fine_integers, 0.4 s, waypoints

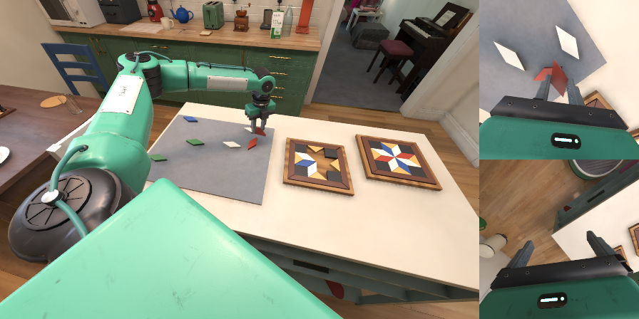R 458 -459 309, 0 0 -100, 0 100 0, 110. L 644 352 80, 0 0 -100, 88 -48 0, 33. Base. Head 38 49. Camera 116 47 580, 51 40 -76, 61 -79 0
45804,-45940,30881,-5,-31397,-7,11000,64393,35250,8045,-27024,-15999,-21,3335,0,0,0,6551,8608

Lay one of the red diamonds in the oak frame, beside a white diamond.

45807,-46018,30853,-5,-31408,-13,11000,68570,19311,7957,-29493,-10809,-67,35,4,-13,-5,6538,8604
